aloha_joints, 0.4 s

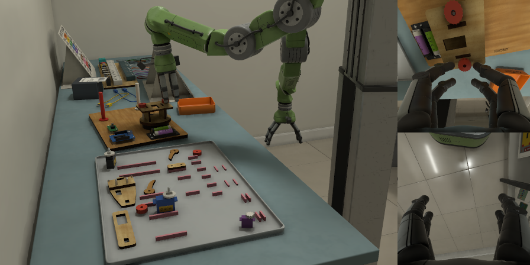R joints 92 -14 25 45 162 66 62, 71 -458 601, 0 0 -100, 99 13 0, 126, tips 18 -74 147, 18 74 147, -18 74 147, -18 -74 147. L joints -27 21 28 57 129 141 -102, 515 -47 932, -9 -2 -100, 25 -97 0, 33, tips 19 25 146, 18 -25 146, -18 -23 146, -18 23 146. Torso joints 789. Base. Camera 314 1284 1314, 8 -93 -36, -100 -7 -3
[-0.479, 0.374, 0.480, 0.990, 2.249, 2.469, -1.776, 0.26, 0.019, 0.025, 0.146, 0.018, -0.025, 0.146, -0.018, -0.023, 0.146, -0.018, 0.023, 0.146, 1.612, -0.237, 0.429, 0.785, 2.831, 1.147, 1.084, 1.00, 0.018, -0.074, 0.147, 0.018, 0.074, 0.147, -0.018, 0.074, 0.147, -0.018, -0.074, 0.147, 0.789, 0.000, 0.000, 0.000]

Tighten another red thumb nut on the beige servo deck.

[-0.476, 0.417, 0.320, 1.153, 2.336, 2.395, -0.782, 0.27, 0.019, 0.025, 0.146, 0.018, -0.025, 0.146, -0.018, -0.025, 0.146, -0.018, 0.024, 0.147, 1.612, -0.236, 0.428, 0.785, 2.831, 1.147, 1.084, 1.00, 0.018, -0.074, 0.147, 0.018, 0.074, 0.147, -0.018, 0.074, 0.147, -0.018, -0.074, 0.147, 0.789, 0.000, 0.000, 0.000]
